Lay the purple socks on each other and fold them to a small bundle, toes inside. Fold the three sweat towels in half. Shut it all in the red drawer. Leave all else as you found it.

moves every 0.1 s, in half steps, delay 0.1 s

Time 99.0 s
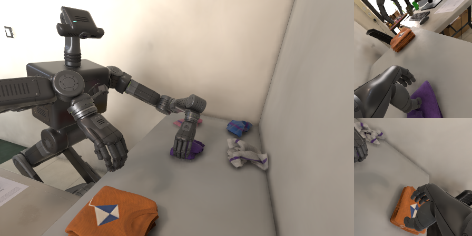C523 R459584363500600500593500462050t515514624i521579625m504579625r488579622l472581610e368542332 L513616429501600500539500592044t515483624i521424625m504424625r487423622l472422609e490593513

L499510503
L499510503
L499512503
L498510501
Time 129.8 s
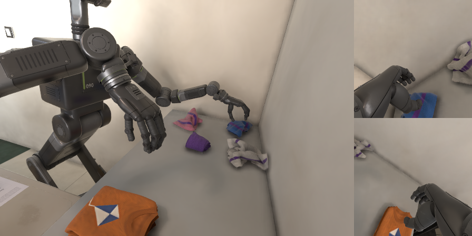C523 R484559351500600500593501463050t515514624i521579625m504579625r488579622l472581610e395532322 L594598494533594492409534524054t515487624i521419626m504419625r487418621l472417609e488587531

L503524479507500527500t500502500i500498500m500498500r500498500l501498500
L503524479507500527500t500502500i500497500m500498500r500498500l500497500
L501520482506500525500t500502500m500498500r500498500l501499500
L499514484505500519500l500499500
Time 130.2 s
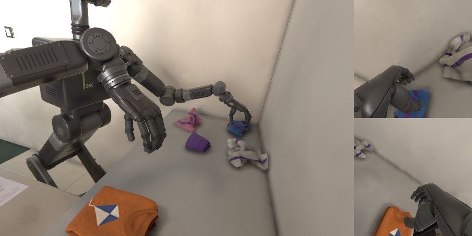C523 R484559351500600500593501463050t515514624i521579625m504579625r488579622l472581610e395532322 L594604490515599496405515525058t515490624i521416626m504417625r487416621l472414609e494582525

L499506492
L500502498501500504500
hold
hold
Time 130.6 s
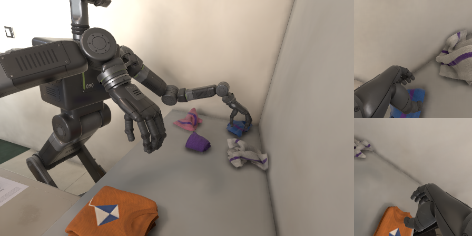C523 R484558351500600500593500463050t515514624i521579625m504579625r488579622l472581610e395532322 L594605489510599497404510525059t515490624i521416626m504416625r487416621l472413609e496581523

hold
L498500500
L498504500
L498508500500500502500
L500510500
L500510500500500502500
